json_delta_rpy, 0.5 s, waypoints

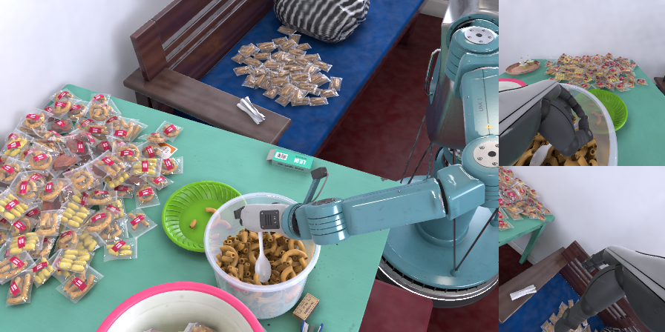R 567 25 281, 0 0 -100, 100 0 0, 96, tips 15 -12 123, 21 106 124, 4 106 125. L 406 609 132, 28 -54 -79, -89 -46 0, 0, tips 17 -36 106, 19 -55 108, 7 -44 69. Camera 160 1269 1085, 25 -61 -75, -93 -38 1

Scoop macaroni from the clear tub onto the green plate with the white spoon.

{"right": {"position": {"x": 0.0, "y": 0.0, "z": -0.1}}, "left": {"position": {"x": -5.8, "y": 10.8, "z": -32.5}, "rotation": {"roll": 17.7, "pitch": 8.8, "yaw": 1.3}, "thumb": {"thumb_x": 0.1, "thumb_y": -2.2, "thumb_z": -1.0}, "index": {"index_x": 0.8, "index_y": 1.7, "index_z": -1.6}, "middle": {"middle_x": 0.0, "middle_y": -0.1, "middle_z": 0.2}}}
